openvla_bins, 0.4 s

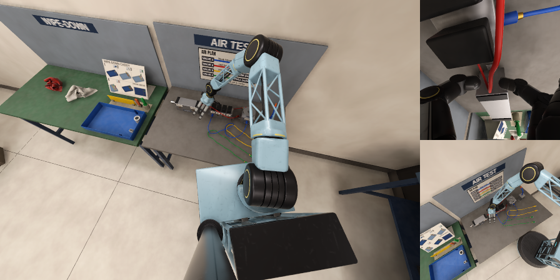R -47 -293 1266, -26 28 92, -51 78 -38, 31, tips 0 -28 158, 30 125 156, 0 25 160, -30 125 157. Camera 1092, 0 -45 -89

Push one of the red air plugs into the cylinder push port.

128 128 128 128 128 128 33 128 132 128 128 128 128 128 124 128 128 128 128
